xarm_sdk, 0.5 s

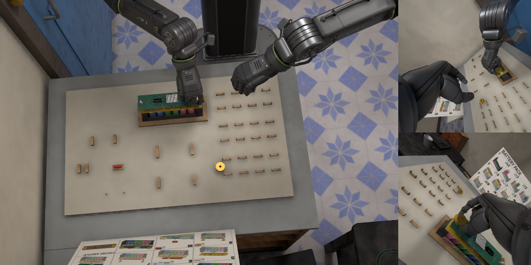R 427 -143 115, 0 0 -100, 99 13 0, 7, tips 4 25 104, 20 53 106, 6 38 58, -8 35 52, -18 33 47. L 484 -21 283, 12 -13 -98, -16 98 -15, 13, tips 12 -21 105, 13 -57 105, 6 -37 62, -8 -34 55, -18 -32 50. Base. Camera 961 -103 1364, -32 -3 -95, 7 100 -6
right.set_servo_cartesian([426.8, -143.4, 114.6, 179.9, 0.2, 97.6])
right.set_gripper_position(75)
right.move_thumb(4.4, 25.4, 104.1)
right.move_index(20.3, 52.5, 105.7)
right.move_middle(5.6, 37.8, 58.2)
right.move_ring(-8.4, 34.8, 51.8)
right.move_little(-17.6, 33.4, 47.2)
left.set_servo_cartesian([483.6, -20.7, 282.8, -171.3, 5.7, -169.7])
left.set_gripper_position(141)
left.move_thumb(12.4, -21.0, 104.9)
left.move_index(12.6, -57.3, 105.1)
left.move_middle(5.7, -36.6, 62.0)
left.move_ring(-8.0, -34.1, 55.4)
left.move_little(-17.6, -32.5, 50.3)
base.move(0.0, 0.0, 0.0)

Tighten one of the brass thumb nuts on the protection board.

right.set_servo_cartesian([426.7, -144.1, 115.0, 179.9, 0.2, 97.5])
right.set_gripper_position(5)
right.move_thumb(14.9, 29.6, 102.2)
right.move_index(13.4, 47.4, 103.5)
right.move_middle(5.6, 37.7, 57.4)
right.move_ring(-8.4, 34.8, 51.7)
right.move_little(-17.2, 33.4, 47.4)
left.set_servo_cartesian([483.4, -20.9, 282.9, -171.3, 5.7, -169.7])
left.set_gripper_position(139)
left.move_thumb(12.6, -21.1, 105.0)
left.move_index(12.6, -57.8, 105.2)
left.move_middle(5.6, -36.6, 62.2)
left.move_ring(-8.1, -34.2, 54.8)
left.move_little(-17.4, -32.5, 50.5)
base.move(0.0, 0.1, 0.0)
